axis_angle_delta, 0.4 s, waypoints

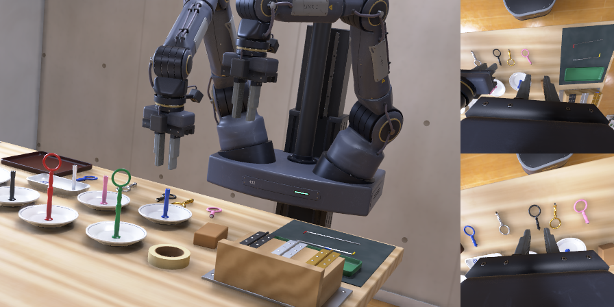R 504 -182 891, -7 1 -100, 19 98 -1, 26. L 517 -8 1031, 0 0 -100, 26 97 0, 25. Camera 1753 424 1223, -92 -34 -21, -36 92 12

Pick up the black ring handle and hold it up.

right position: -0.2 0.1 -4.1; rotation: -0.05 -0.42 0.91 9.1
left position: 0.0 0.0 0.0; rotation: -0.22 -0.97 -0.08 0.1
